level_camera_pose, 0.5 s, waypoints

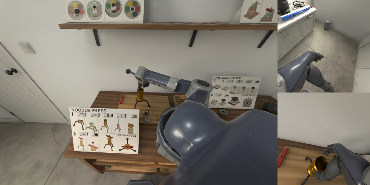R 16 462 600, -17 98 7, 42 0 91, 66, tips 15 6 125, 24 87 125, 7 87 125, -10 40 66, -22 39 59. L -557 256 -189, -19 70 69, 70 -40 59, 96, tips 15 12 123, 21 -106 124, 4 -106 125, -13 -107 122, -28 -104 102. Base. Head -47 40. Camera 689, 0 64 76, 100 0 0
R504616400483598507542500591066t500500500i500500500m500500500r500500500l500500500 L361564203481570569570460559096t500500500i500500500m500500500r500500500l500500500 B500500500 E500500

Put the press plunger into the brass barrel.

R514614401464593503510500600066
